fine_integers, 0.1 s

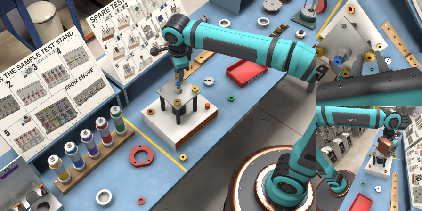R 580 8 208, 1 0 -100, 71 -71 0, 33. Camera 134 782 1216, 35 -49 -80, -86 -50 -7
57952,803,20820,28977,12052,64,3317

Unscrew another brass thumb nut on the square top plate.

57917,800,20812,29910,9766,-6,3317
